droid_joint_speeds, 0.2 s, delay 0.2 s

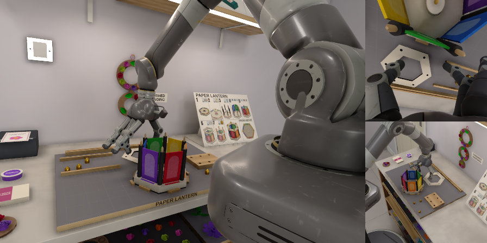R joints 32 39 23 104 -29 49 -100, 586 -112 84, -1 7 -100, 7 100 7, 96, tips 0 -66 176, 30 125 157, 0 53 178, -30 122 160. Torso joints 767. Base. Camera 38 386 351, 58 -78 -21, -78 -61 10

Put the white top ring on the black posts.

[-0.09, 0.19, -0.01, -0.26, -0.10, 0.10, -0.16, 0.59, 0.000, 0.028, 0.001, 0.000, 0.000, 0.000, 0.000, -0.045, -0.047, 0.000, 0.000, 0.000, 0.000, 0.000, 0.000, 0.00]
